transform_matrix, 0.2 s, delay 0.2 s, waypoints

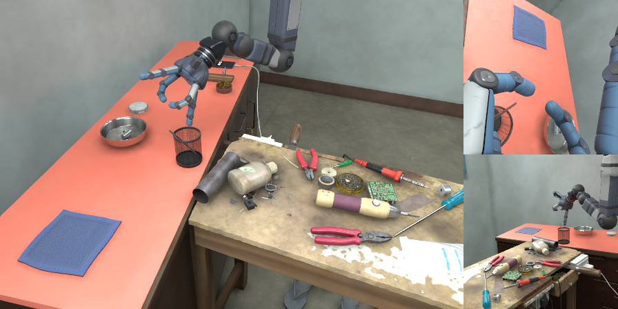R 401 -194 212, 75 -36 -56, -43 -90 0, 24, tips 0 -21 133, 109 0 135, 0 20 132, -110 0 133. Base. Camera 1117 301 667, -74 -32 -59, -39 92 0
matrix: 0.506 -0.435 0.745 0.401 -0.243 -0.901 -0.360 -0.194 0.828 0.001 -0.561 0.212; gripper: 0.024; thumb: 0.000 -0.021 0.133; index: 0.109 0.000 0.135; middle: 0.000 0.020 0.132; ring: -0.110 0.000 0.133
base: 0.000 0.000 0.000

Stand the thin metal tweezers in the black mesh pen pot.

matrix: 0.491 -0.433 0.756 0.382 -0.231 -0.901 -0.366 -0.184 0.840 0.005 -0.543 0.280; gripper: 0.040; thumb: 0.000 -0.027 0.133; index: 0.114 0.000 0.129; middle: 0.000 0.027 0.132; ring: -0.115 0.000 0.129
base: 0.000 0.001 0.000
